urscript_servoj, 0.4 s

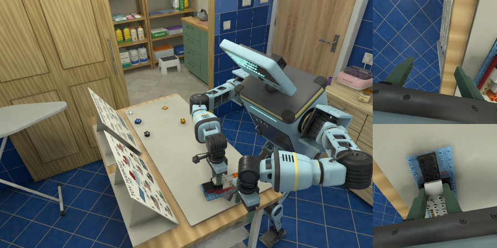R joints 123 -4 -88 69 -86 92 -94, 513 89 917, -3 2 -100, -23 -97 -1, 30. L joints 144 48 -112 96 -75 83 31, 541 283 945, 1 0 -100, -24 -97 0, 79. Torso joints 361. Base. Camera 1001 691 1764, -41 -70 -58, -84 53 -5
servoj([2.1553, -0.0676, -1.5440, 1.2042, -1.4932, 1.6036, -1.6337]) # right
rq_move(185) # right
servoj([2.5077, 0.8291, -1.9619, 1.6796, -1.3135, 1.4543, 0.5424]) # left
rq_move(71) # left
set_torso([0.361])
set_base([0.000, 0.000, 0.0000])

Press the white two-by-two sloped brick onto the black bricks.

servoj([2.1443, -0.0706, -1.5513, 1.1974, -1.4962, 1.5987, -1.6377]) # right
rq_move(253) # right
servoj([2.5069, 0.8283, -1.9618, 1.6772, -1.3131, 1.4543, 0.5409]) # left
set_base([0.000, 0.000, 0.0003])
